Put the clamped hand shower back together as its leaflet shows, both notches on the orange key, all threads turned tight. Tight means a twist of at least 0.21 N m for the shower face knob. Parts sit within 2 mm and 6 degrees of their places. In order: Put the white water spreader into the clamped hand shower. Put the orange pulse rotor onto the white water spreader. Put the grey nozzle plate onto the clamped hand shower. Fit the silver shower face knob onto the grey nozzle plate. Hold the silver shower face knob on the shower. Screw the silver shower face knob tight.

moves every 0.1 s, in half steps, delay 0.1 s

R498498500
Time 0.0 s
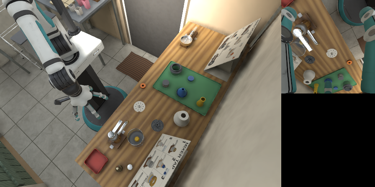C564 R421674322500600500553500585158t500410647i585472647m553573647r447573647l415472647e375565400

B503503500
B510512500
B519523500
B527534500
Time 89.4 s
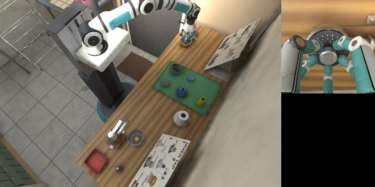C564 R578744498500600500600500505040t500472646i526492647m517523647r484523647l473491647e495637459

R496496501500392500500
R496496499500392500500
R496498499500392500500
R498498499500394500500
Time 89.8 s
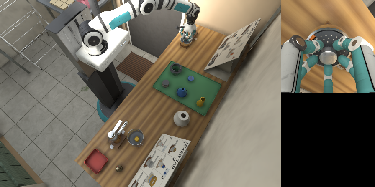C564 R578744498500600500566500575040t500472646i526492647m517523647r484523647l473491647e494637459

R496498499500394500500
R496496499500392500500
R496496499500392500500
R498496499500392500500
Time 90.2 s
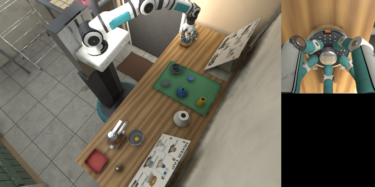C564 R578744498500600500492500600040t500472646i526492647m517523647r484523647l473491647e495637459

R498498499500394500500
R496498499500394500500
R496498499500392500500
R496496501502394500500
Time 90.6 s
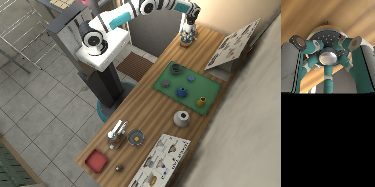C564 R578744498500600499423500564040t500472646i526492647m517523647r484523647l473491647e495637459

R498496500502424500500
R498496499500468498500
R497498497500494498500
R496498499
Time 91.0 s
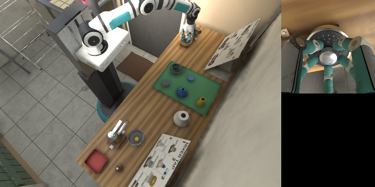C564 R578744498500600500403500524040t500472646i526492647m517523647r484523647l473491647e494637459

Ri499500500r500499500
R496496501500504500500t500504500i496501500m498497500r502497500l504501500
R496496499500510500500i495501500m497496500r503496500l505502500
R498498499500520500500t500504500i495502500r503496500
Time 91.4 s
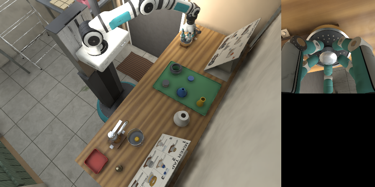C564 R578744498500600500404500526036t500474646i524492647m516521647r485521647l475492647e494637459

R498498499500532500500t500504500i495502500m497496500r503496500l505502500
R496498499500550500500t500504500i495502500m497496500r503496500l505502500
R496496499500570500500i499501499m499499499r501498499l501500499
R498498499500586500500t500506496i490504494m493492494r506491494l510503494
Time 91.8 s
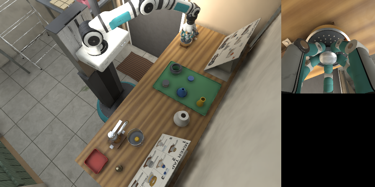C564 R578744498500600500416500554029t500478647i521493648m514518647r487519648l478494648e494637459

R498498499500598500500t500512493i482507489m488485489r511484489l519505489
R496496499500604498500t500514492i478508487m486482487r513481487l522506487
R498496499500606498500t500514492i478508486m486482487r513481486l522506487
R498496499500606500500t500514492l522506487
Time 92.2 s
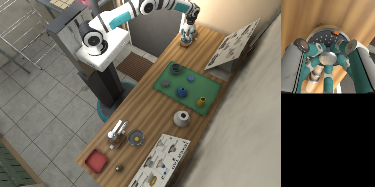C564 R578745498500600499473501596026t500479646i519493646m513517646r488517646l480494646e494637459

R498494499502606500500
R498494499500606500500
R498494499500606500500m485483487
R498494499500604498500r513481487
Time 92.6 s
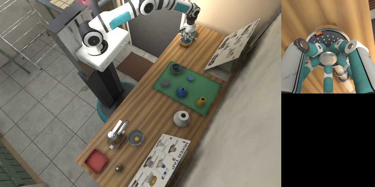C564 R578745498500600500550500587026t500480645i519493646m513516646r488517646l480494646e494637459

R498494499500604498500l522505487
R498494499500606500500
R498496499500606500500
R498496499500606500500
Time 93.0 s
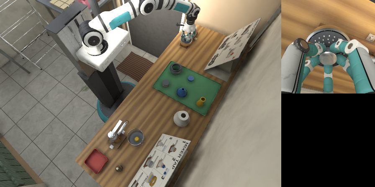C564 R578745498500600500596500527026t500479645i519493646m513516646r488517646l480494646e494637459

R498494499500606498500
R498494499500606498500
R498496499500604500500
R497494497502586500500
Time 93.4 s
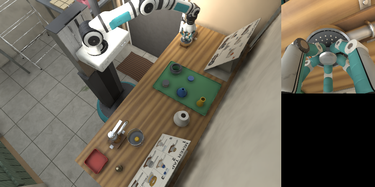C564 R578745498500600500587500451026t500479645i519493646m513516646r488517646l480494646e494637459

R497494497500562498500
R498496499500546498500t500515492i479510487m485484488l523505487
R496494499500542500500
R498494499500542500500
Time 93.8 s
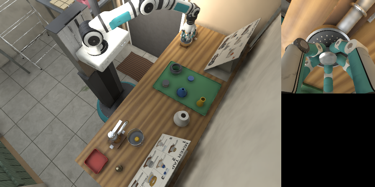C564 R578745498500600500556500417026t500479645i519492646m513516646r488517646l480494646e494637459

R498496499500542500500
R498494499500542500500
R498494499500542500500i479511486m484485487r511481487l523503487
R498496499500542498500
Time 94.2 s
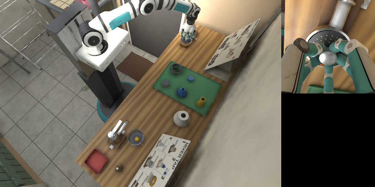C564 R578745498500600500528500404025t500479645i519492646m514516646r489517646l480495646e495637459

R498494499500542498500i479512486l524501487
R498494499500542500500
R498494499500542500500
R498494499500542500500i480514486m483486488r509479488
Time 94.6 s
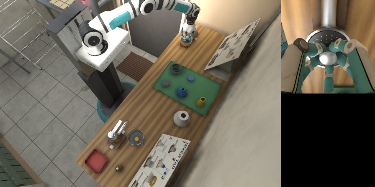C564 R578745498500600500498500400025t500480645i518491646m514516646r490518646l480495646e495637459

R498494499500542498500
R498494499500536498500i480516486m481487487r507478487l524500486
R498494499500524500500
R498494499500518500500i481517486r506476487l524499487
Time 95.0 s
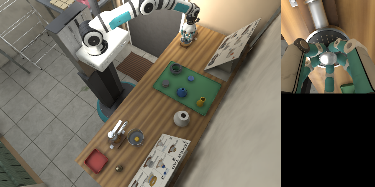C564 R578745498500600500472500404026t500480645i518490646m515515646r491519646l480495646e494637459

R496496499500500500500
Ri482518486m480488488r505476487l524499487
hold
hold
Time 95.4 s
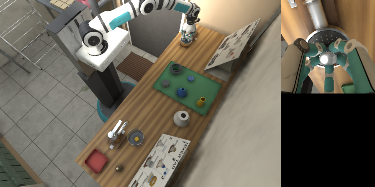C564 R578745498500600500472500404025t500480645i518491646m514516646r490518646l481493646e495637459

Ri482519485m480487487r505475486
Rt500514493i481517486m482486488r507477487l522503488
Rt500507497i490507495m491493495r504489495l511501495
R496496499500504500500t500499500i500499500m500499500r501500500l500501500
R496496499500506500500m500501500r499500500l499500500
Ri501501500r499500500l500499500
Rt500500499m499501499l500499499
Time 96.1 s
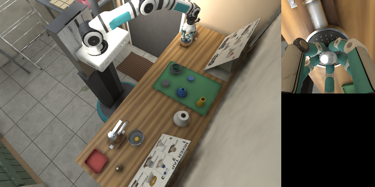C564 R578744498500600500471500404029t500478646i519489647m516516646r490520647l479494647e494637459

Rt500499499i502501499m500501499r498500499l499499499
R498494499t500494499i506500499m502505499r495504499l495498499
R498490499t500489500i512499499m504509500r491507499l491497500
R496480499t500488501i514498500m506511501r491509500l489496501
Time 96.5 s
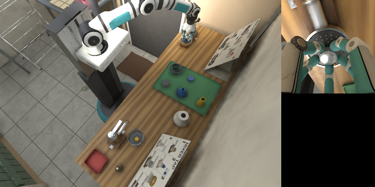C564 R579744498500600500470500405035t500474645i523490646m516520645r487522646l476492645e495637459

R496466499t500490502i512498501m505509501r492508501l489497501
R496442499i507499501
R496420499m502503500
R498412499t500499500
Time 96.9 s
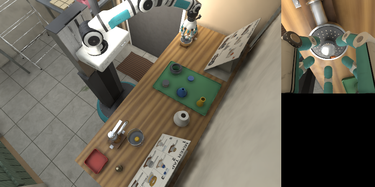C564 R578735498500600500470500405058t500463647i536488646m522529646r478530647l465489646e493632459

R496418499
R498436499
R496458499
R496478499500500500500
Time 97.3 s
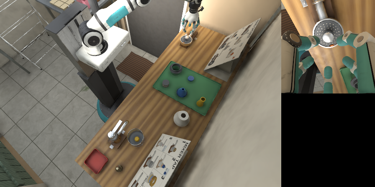C564 R578720498500600500470500405060t500462647i536488646m523531646r478531647l464488647e491623457

hold
hold
hold
R498498499
hold
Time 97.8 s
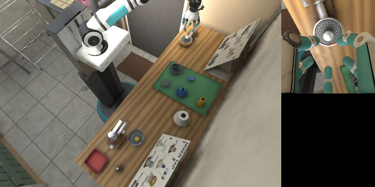C564 R578718498500600500470500405060t500462647i536488646m523531646r478531647l464488647e490621457

hold
hold
hold
hold
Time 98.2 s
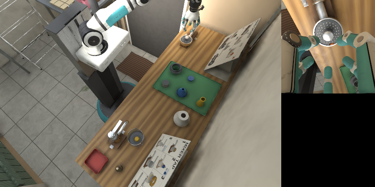C564 R578718498500600500470500405060t500462647i536488646m523531646r478531647l464488647e491621457

hold
hold
hold
hold
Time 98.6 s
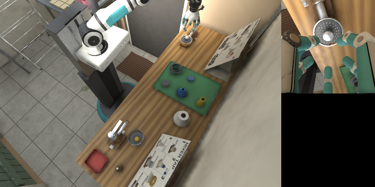C564 R578718498500600500470500405060t500462647i536488646m523531646r478531647l464488647e491621457

done
